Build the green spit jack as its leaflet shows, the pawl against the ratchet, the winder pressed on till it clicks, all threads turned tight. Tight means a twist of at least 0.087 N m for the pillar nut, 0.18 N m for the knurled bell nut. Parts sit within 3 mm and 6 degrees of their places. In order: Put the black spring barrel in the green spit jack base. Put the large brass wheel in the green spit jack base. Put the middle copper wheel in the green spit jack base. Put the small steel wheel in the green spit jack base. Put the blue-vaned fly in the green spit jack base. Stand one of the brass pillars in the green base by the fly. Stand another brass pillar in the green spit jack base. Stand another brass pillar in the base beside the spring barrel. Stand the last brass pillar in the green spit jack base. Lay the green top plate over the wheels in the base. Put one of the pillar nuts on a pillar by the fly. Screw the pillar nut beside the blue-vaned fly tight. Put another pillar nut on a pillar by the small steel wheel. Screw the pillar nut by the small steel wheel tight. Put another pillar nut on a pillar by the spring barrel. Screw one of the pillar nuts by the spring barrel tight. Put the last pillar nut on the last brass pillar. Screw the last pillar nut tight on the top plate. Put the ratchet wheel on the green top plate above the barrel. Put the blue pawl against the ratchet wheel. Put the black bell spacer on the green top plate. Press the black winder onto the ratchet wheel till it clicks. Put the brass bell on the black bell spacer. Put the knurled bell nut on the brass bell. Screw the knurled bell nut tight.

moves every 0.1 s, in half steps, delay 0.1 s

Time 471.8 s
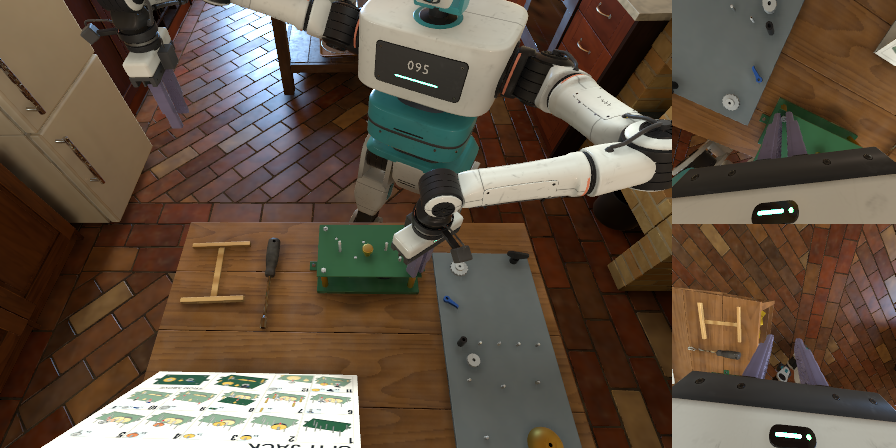C556 R408635416500600500502500600040e428593484 L538680340500600500407500463009e612599343

L500500500500604500500
L500500500500604500500
L500500500500606500500
L500500500500606500500e501504499
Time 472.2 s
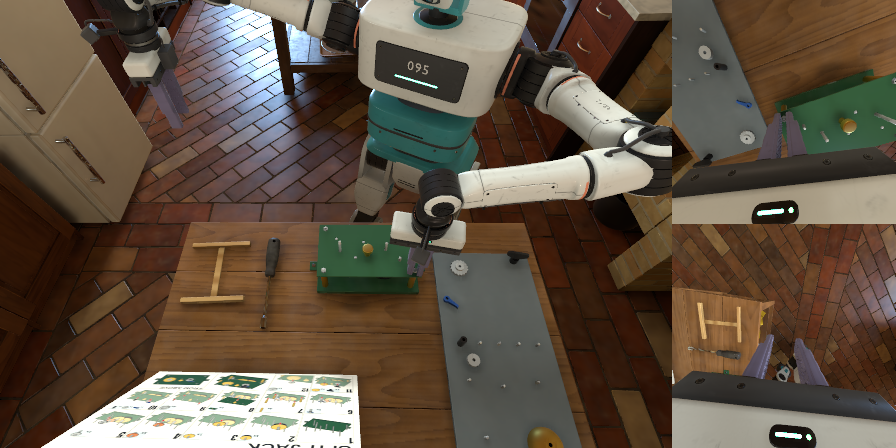C556 R408635416500600500502500600040e428593484 L538680340500600500409500541009e612602343

L500500500500606500500
L500500500500604500500
L500500500500604500500
L500500500500606500500
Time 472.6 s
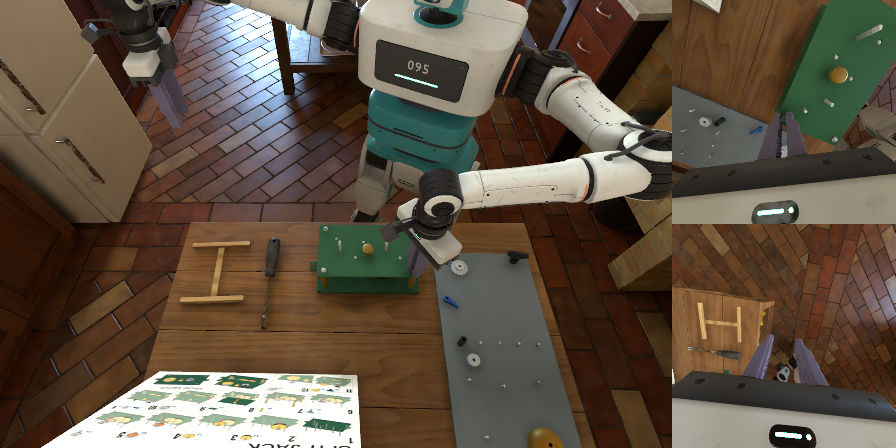C556 R408635416500600500502500600040e428593484 L538680340500600500467500594009e613603342

L500500500500606500500e500502500
L500500500500606500500
L500500500500606500500
L500500500500604500500
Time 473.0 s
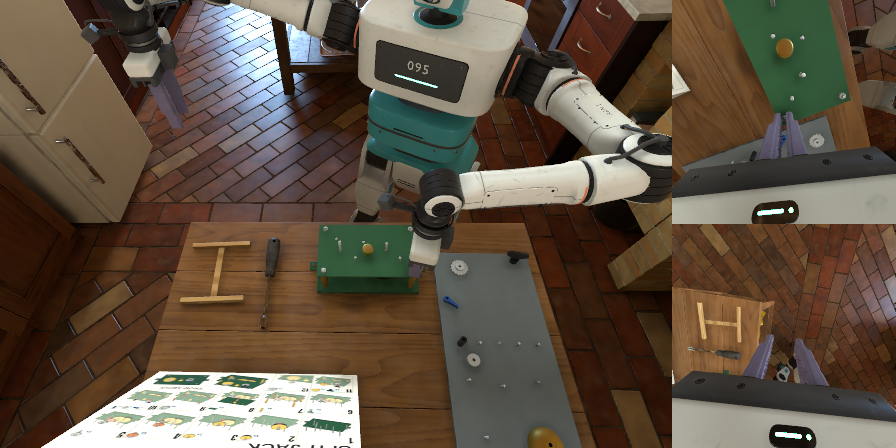C556 R408635416500600500502500600040e428593484 L538680340500600500546500589009e613605342

L500500500500604500500
L500500500500606500500
L500500500500606500500e497500500
L500500500499604499500
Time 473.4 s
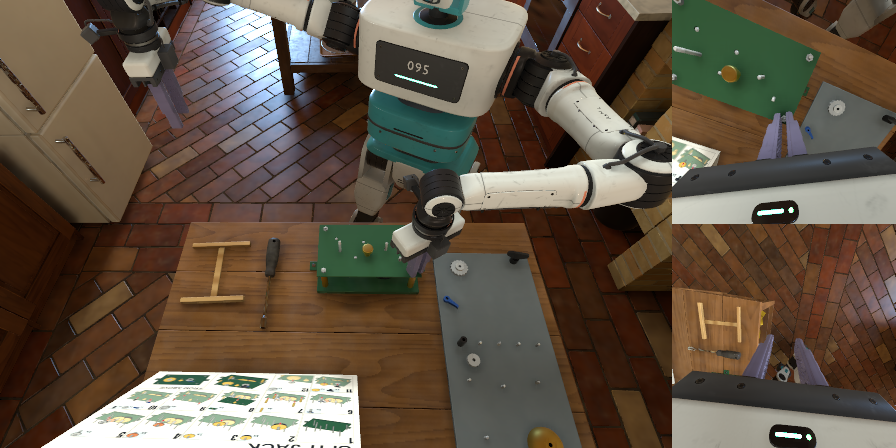C556 R408635416500600500502500600040e428593484 L538680340500600500596500528009e613606342

L500500500499604499500
L500500500500606500500
L500500500500606500500
L500500500500606500500
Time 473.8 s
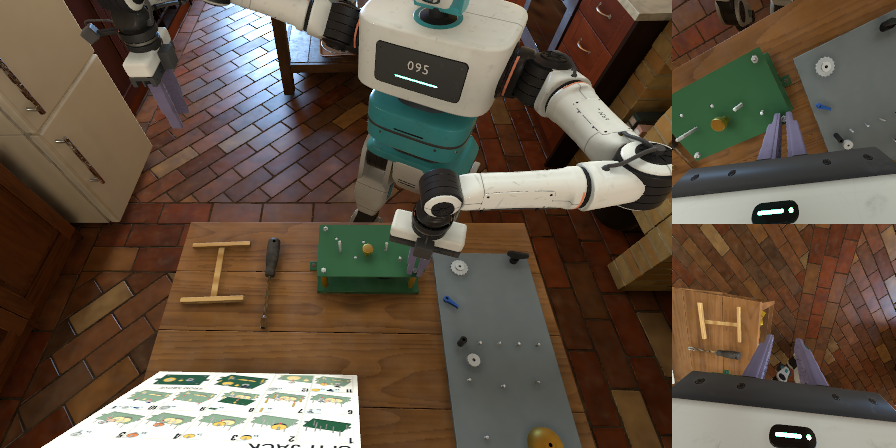C556 R408635416500600500502500600040e428593484 L538680340500600500587500450009e613608342

L500500500500598500510e497500500
L500500500500560500509
L500500500500520500500
hold
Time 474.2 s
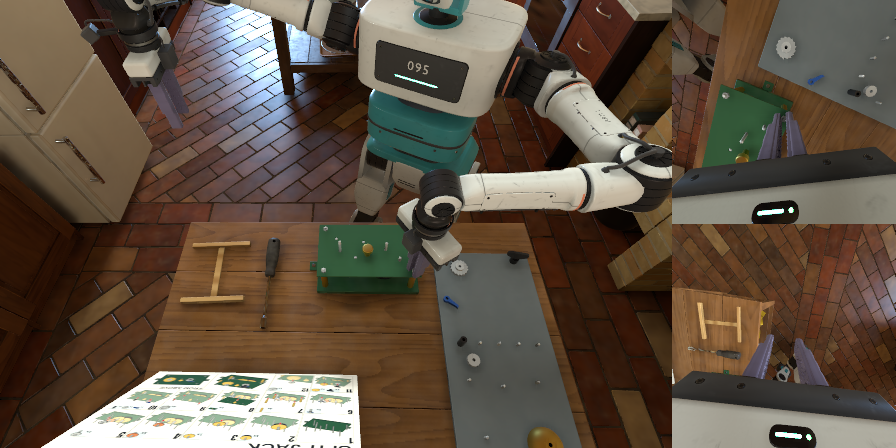C556 R408635416500600500502500600040e428593484 L538680340500600500546500411009e613608342

hold
hold
hold
hold
L500500500500456500500
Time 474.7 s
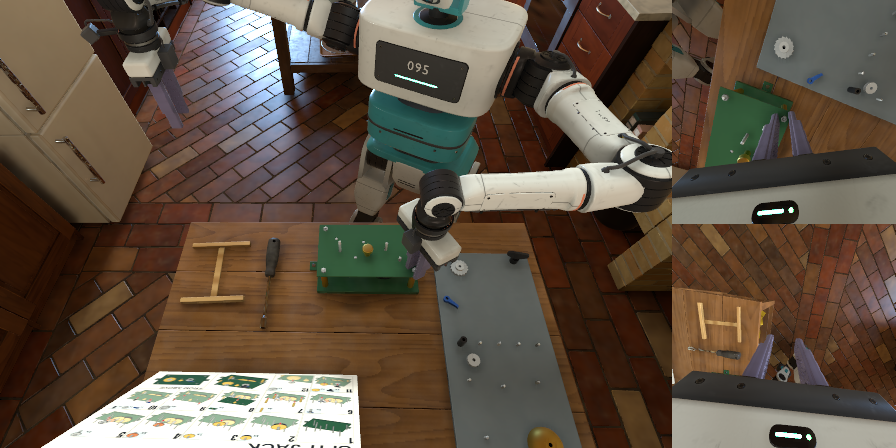C556 R408635416500600500502500600040e428593484 L538680340500600500546500411018e613608342

L500498500500412500500
L500498500500396500500
L500500500500394500500e499488501
L500500500500394500500
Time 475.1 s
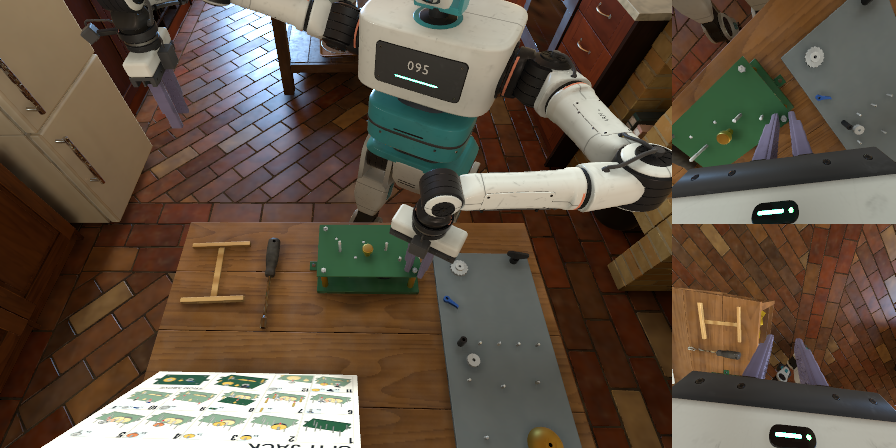C556 R408635416500600500502500600040e428593484 L538680340500600500594500465018e613607342

L500500500500396500500
L500500500500396500500
L499500499500394500500
L500500500500394500500e499490501
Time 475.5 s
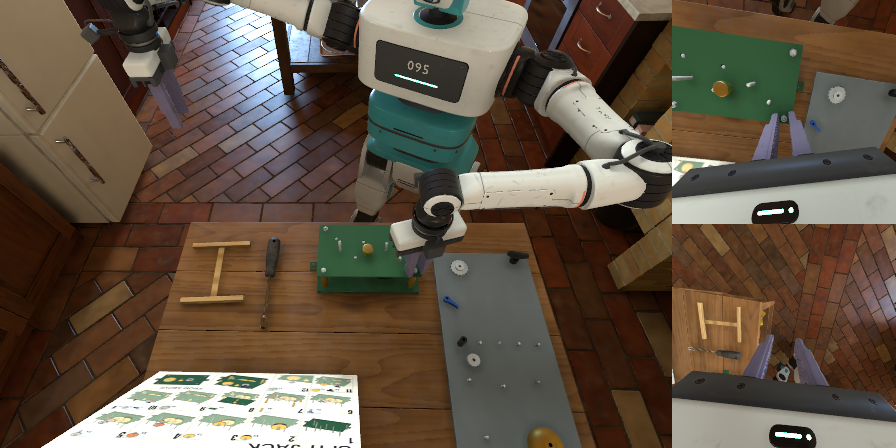C556 R408635416500600500502500600040e428593484 L538680339500600500590500544018e613606342

L500500500500396500500
L500500500500396500500
L500500500501394501500
L500500500499394501500e503486503
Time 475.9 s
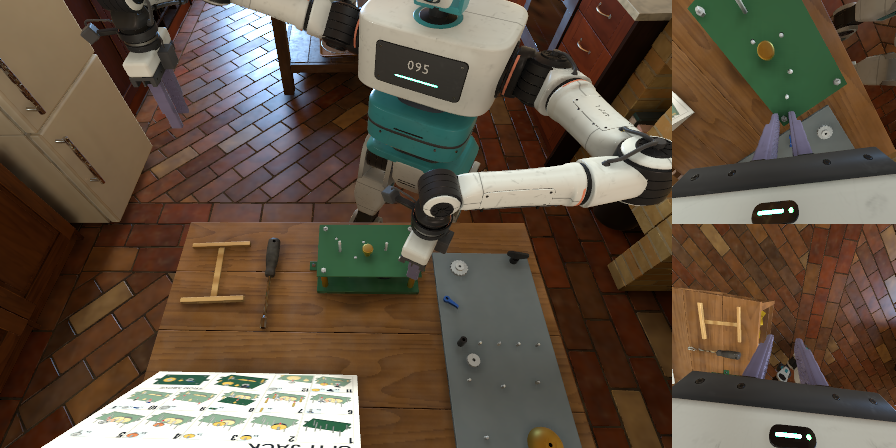C556 R408635416500600500502500600040e428593484 L538680339500600500540500592018e612605342

L500500500500396500500
L499500501500396500500
L500500500500396500500
L500500500500396500500
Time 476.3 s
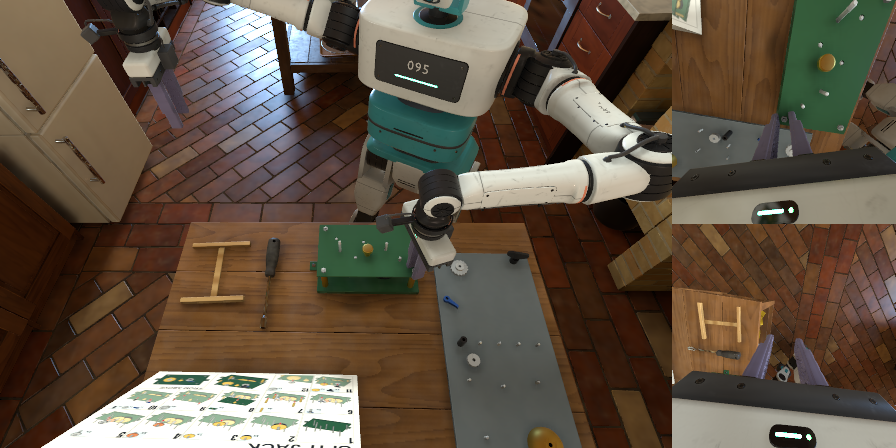C556 R408635416500600500502500600040e428593484 L538680340500600500453500588018e612603343

L500500500500394500500e500488503
L500500500500394500500
L500500500500396500500
L500500500500396500500
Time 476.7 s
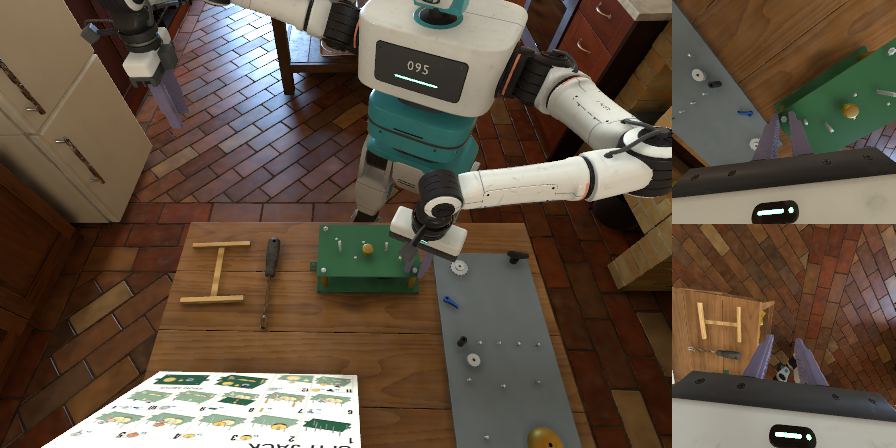C556 R408635416500600500502500600040e428593484 L538680340500600500407500537018e612601343

L500500500500394500500
L500500500500394500500e496482504
L500500500500396500500
L500500500499396499500
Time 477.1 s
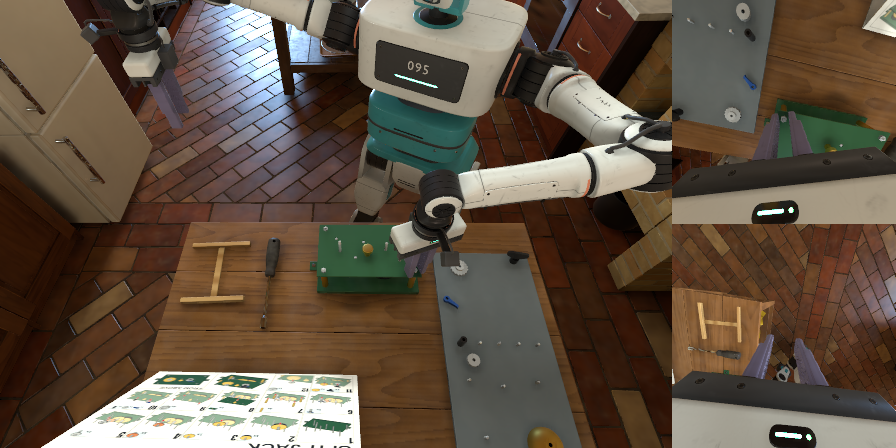C556 R408635416500600500502500600040e428593484 L538680339499600500414500449018e612598344

L500500500500402500482
L500500500500440500500
L500500500500480500500
hold
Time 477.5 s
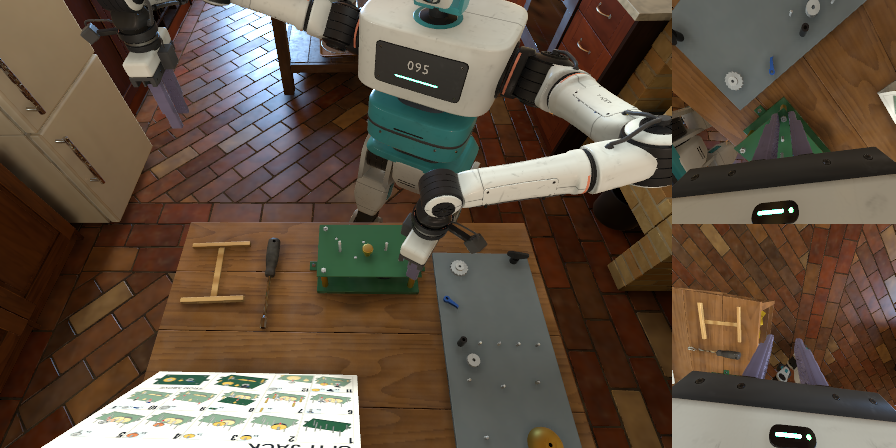C556 R408635416500600500502500600040e428593484 L538680340500600500446500416009e611597344

L500498500500506500500
L500498500500544500500
L500500500500586500500
L500500500500602500500
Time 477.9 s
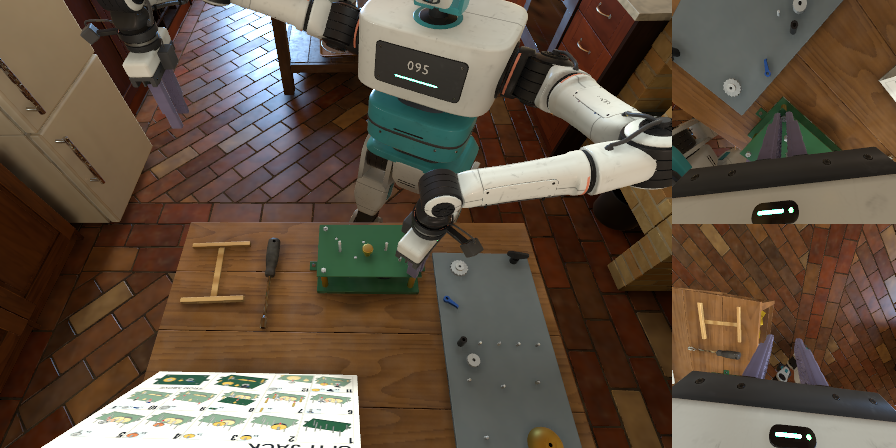C556 R408635416500600500502500600040e428593484 L538680340500600500421500438009e612598344

L500500500500604500500e501506499
L500500500500604500500
L500500500500604500500
L500500500500606500500
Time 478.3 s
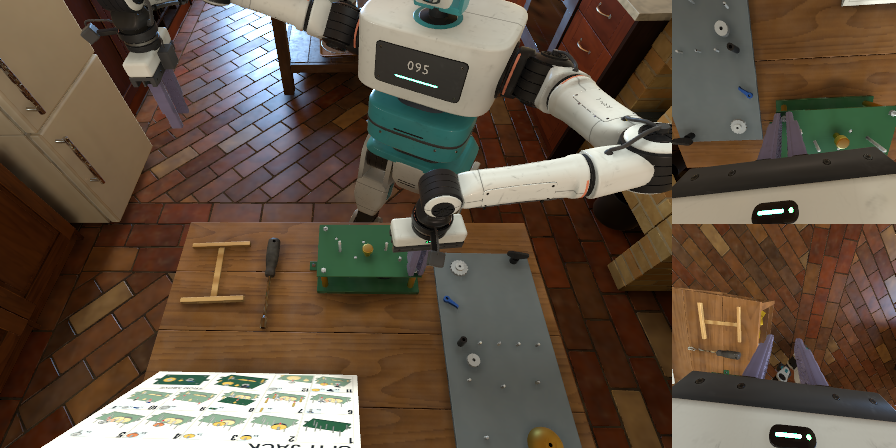C556 R408635416500600500502500600040e428593484 L538680340500600500401500513009e612600343

L500500500500606500500
L499500499500604500500e501504499
L499500499500604500500
L499500499500606500500
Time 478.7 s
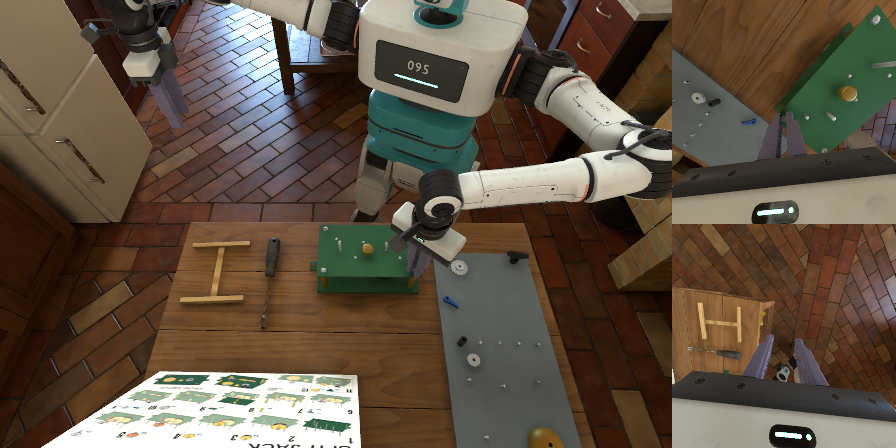C556 R408635416500600500502500600040e428593484 L538680340500600500441500581009e612602343

L500500500500606500500
L500500500500604500500
L500500500500604500500e500502500
L499500499500606500500
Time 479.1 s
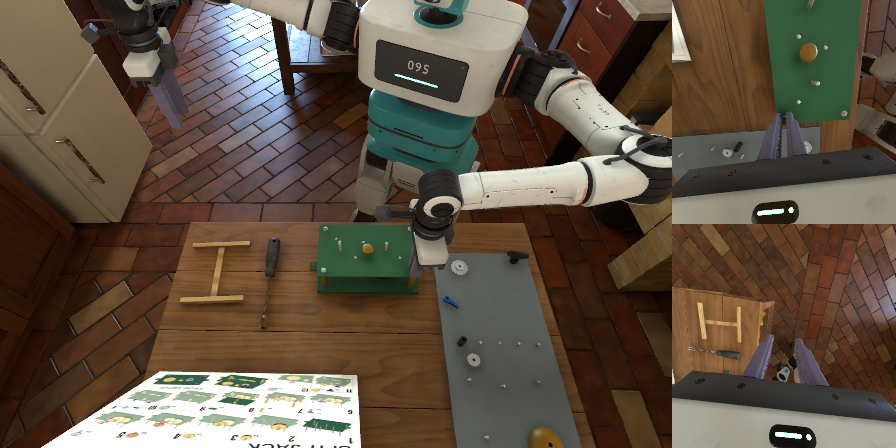C556 R408635416500600500502500600040e428593484 L538680340500600500517500599009e613604342

L499500499500606500500
L500500500500604500500
L500500500500604500500
L500500500500606500500e500502500
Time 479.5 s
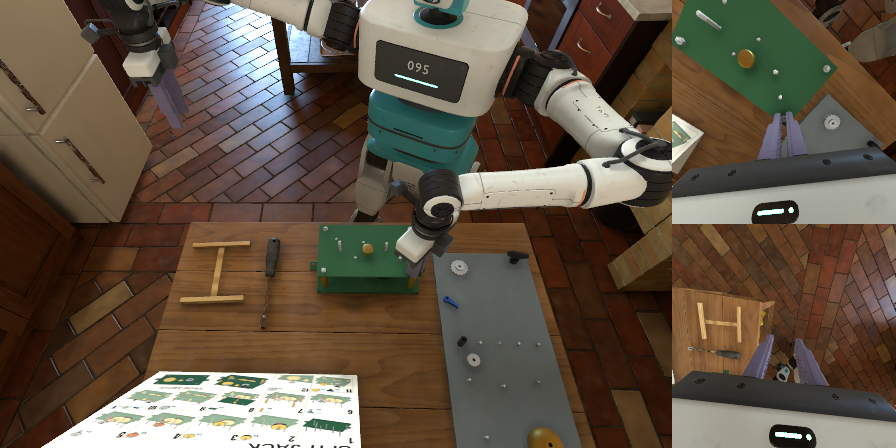C556 R408635416500600500502500600040e428593484 L538680340500600500583500556009e613606342

L500500500500606500500
L500500500500604500500
L500500500500604500500
L500500500500604500500
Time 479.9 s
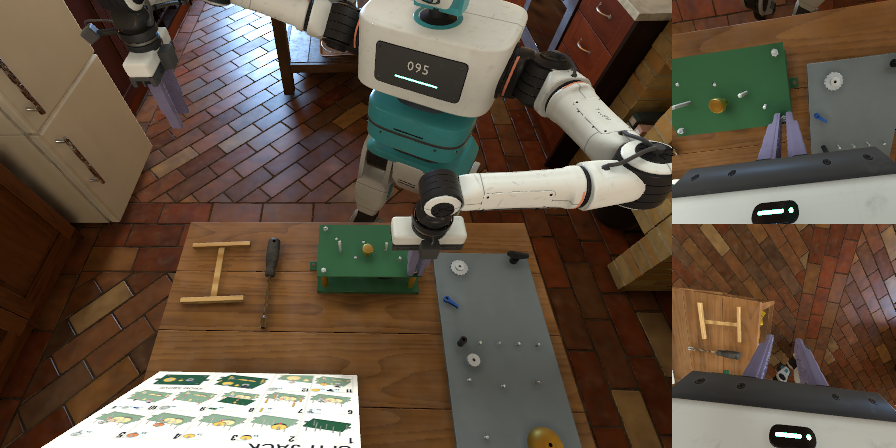C556 R408635416500600500502500600040e428593484 L538680340500600500598500479009e613607342

L500500500500604500500e500500500
L500500500500606500500
L500500500500598500510
L500500500500560500509
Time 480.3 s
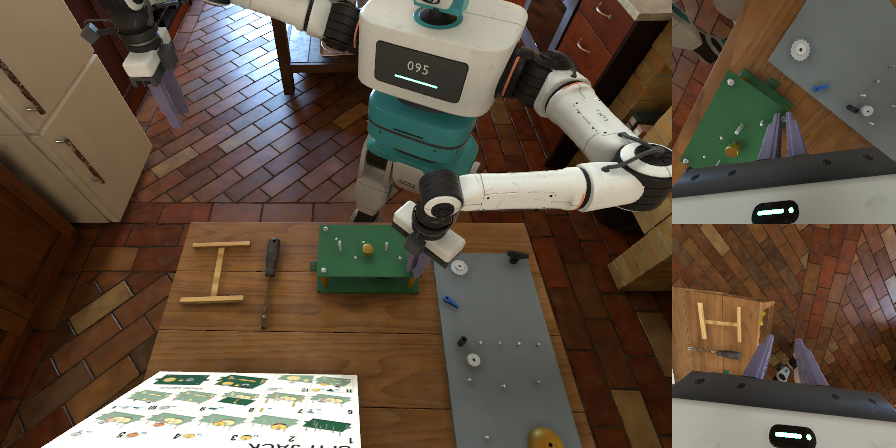C556 R408635416500600500502500600040e428593484 L538680340500600500554500416009e613608342

L500500500500522500500
hold
hold
hold
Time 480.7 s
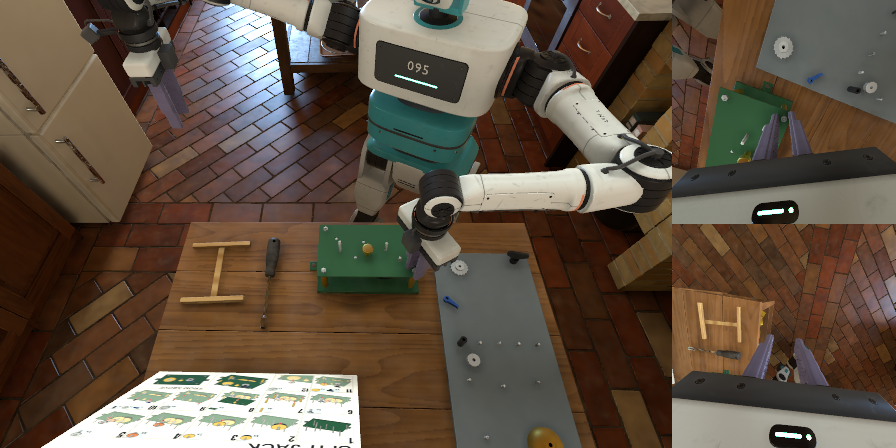C556 R408635416500600500502500600040e428593484 L538680340500600500546500411018e613609342

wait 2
L500500500500454500500
L500498500500410500500
L500498500500396500500e499488501
L500500500500396500500
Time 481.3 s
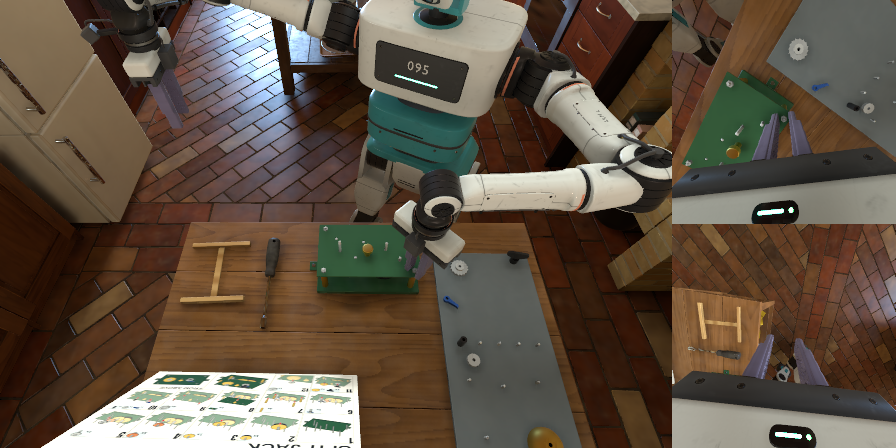C556 R408635416500600500502500600040e428593484 L538680340500600500579500439018e613608342

L500500500500394500500
L500500500500394500500
L500500500500396500500
L500500500500396500500e499490501
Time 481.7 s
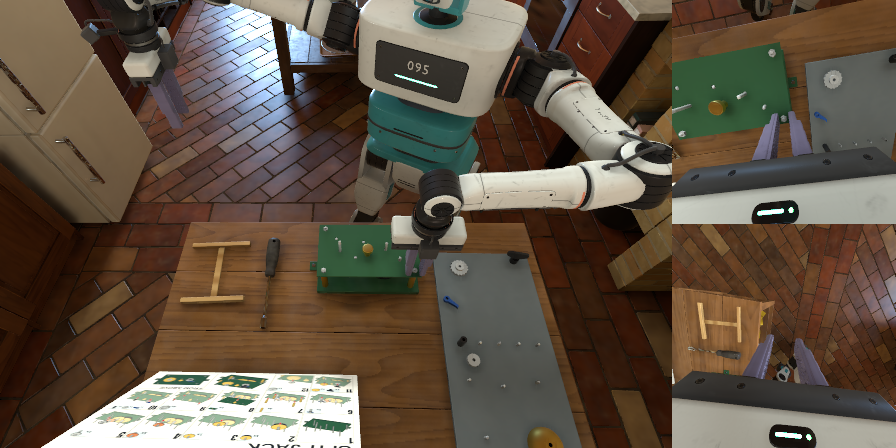C556 R408635416500600500502500600040e428593484 L538680339500600500599500515018e613607342

L500500500500394500500
L500500500500394500500
L499500501499396501500
L500500500499396501500e503486503
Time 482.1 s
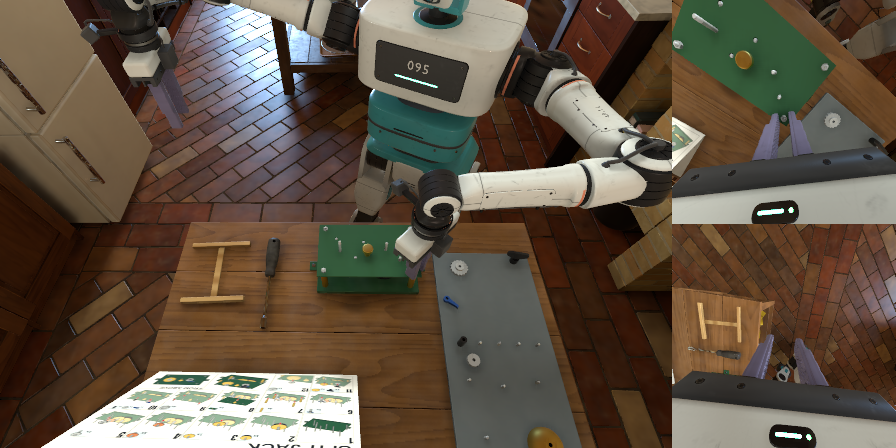C556 R408635416500600500502500600040e428593484 L538680340500600500557500582018e613605342

L500500500501396501500
L500500500501394501500
L500500500500394500500
L500500500500396500500
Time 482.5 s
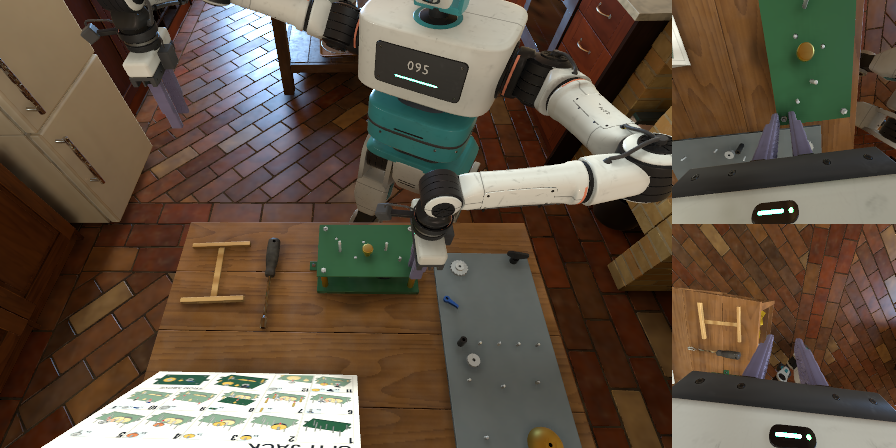C556 R408635416500600500502500600040e428593484 L538680340500600500481500598018e613603343

L500500500500396500500
L500500500500394500500e497486503
L500500500500394500500
L500498500500396500500
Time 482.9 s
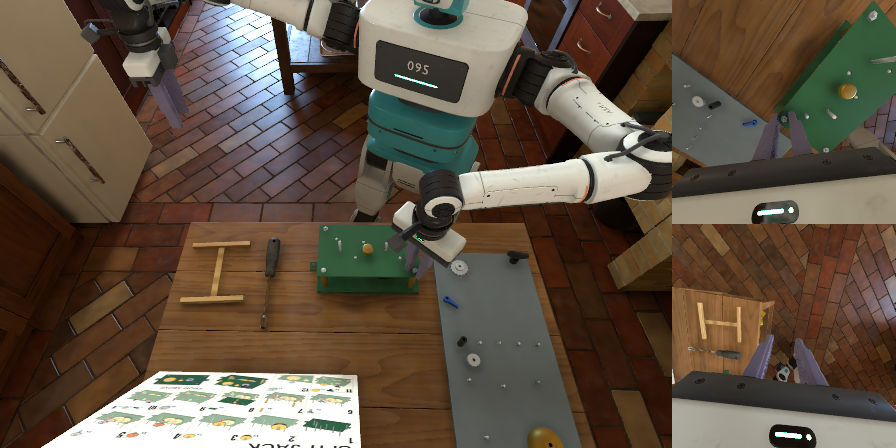C556 R408635416500600500502500600040e428593484 L538680340500600500416500554018e612601343

L500500500500396500500
L500500500500394500500e497486503
L500500500500394500500
L500500500500396500500
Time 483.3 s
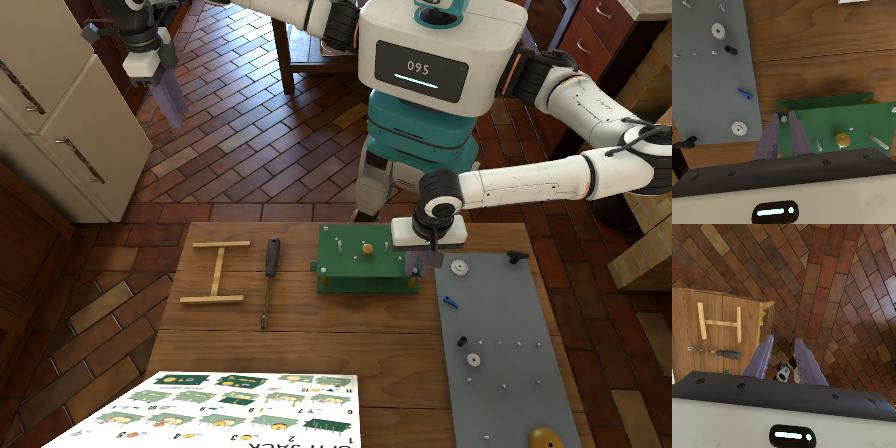C556 R408635416500600500502500600040e428593484 L538680339500600500403500477018e612599343

L500500500500396500500
L500500500500402500482
L500500500500440500500
L500500500500480500500
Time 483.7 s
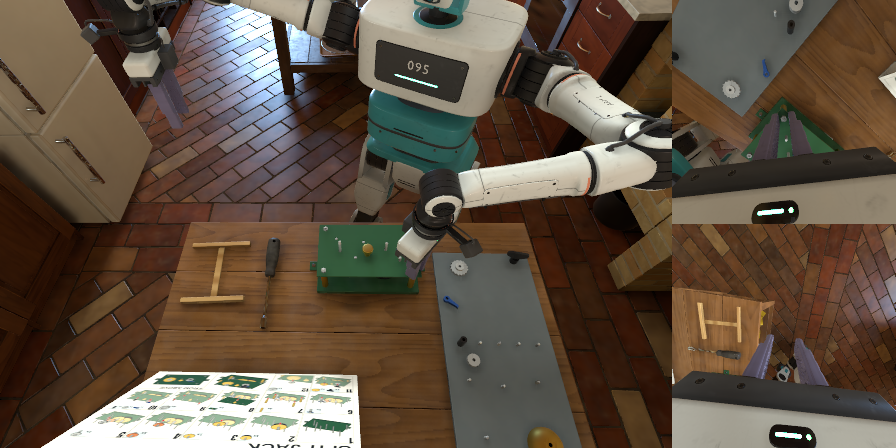C556 R408635416500600500502500600040e428593484 L538680340500600500444500417017e612597344

hold
L500500500500508500500
L500500500500546500500e497500500
L500500500500584500500
